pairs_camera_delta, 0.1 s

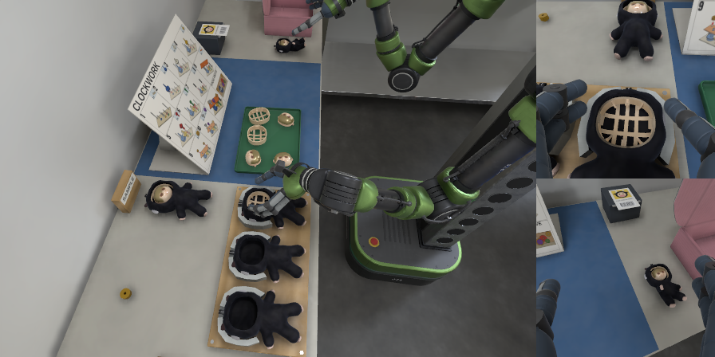R 120 -541 1007, -71 -2 70, 39 -84 38, 126, tips 0 -75 146, 12 74 147, -12 74 147. L -25 42 784, -82 31 48, 8 -77 63, 75, tips 0 47 146, 12 -45 147, -12 -46 147. Camera 775, -1 -54 -84

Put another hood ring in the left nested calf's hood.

R: rotation rx=+0.1 ry=+0.0 rz=-0.1 | L: position x=+0 y=-2 z=-3 grip=+6 thumb thumb_x=+0 thumb_y=+3 thumb_z=+0 index index_x=+0 index_y=-3 index_z=+0 middle middle_x=+0 middle_y=-3 middle_z=+0
